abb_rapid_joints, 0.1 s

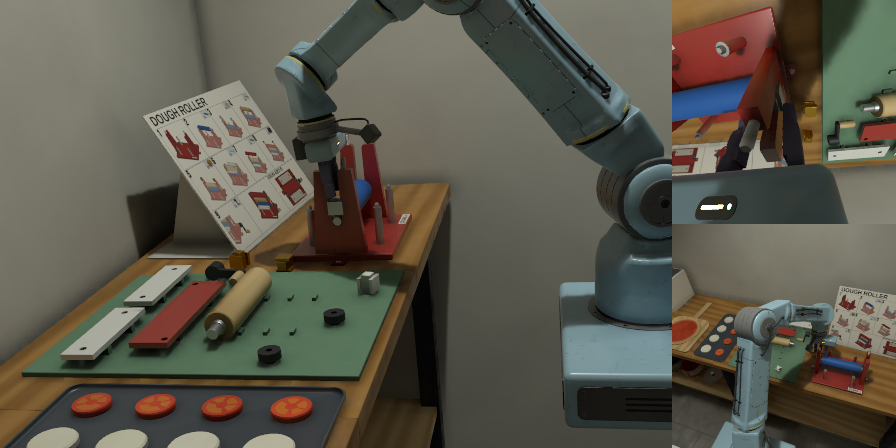R joints -15 32 -37 97 -2 75 -50, 544 -99 127, -10 -1 -100, -1 100 -1, 32. Torso joints 497. Base. Camera 189 1203 469, 25 -93 -29, -97 -23 -11
MoveAbsJ [-14.7,32.1,-37.4,96.6,-2.3,74.9,-50.3], vmax, fine, tool0;
g_MoveTo 32.0;
Set_torso [496.6];
Set_base [0.0,0.0,0.0];

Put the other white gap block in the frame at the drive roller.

MoveAbsJ [-15.2,28.9,-38.0,92.2,-8.0,83.4,-50.5], vmax, fine, tool0;
Set_base [0.0,0.2,0.0];
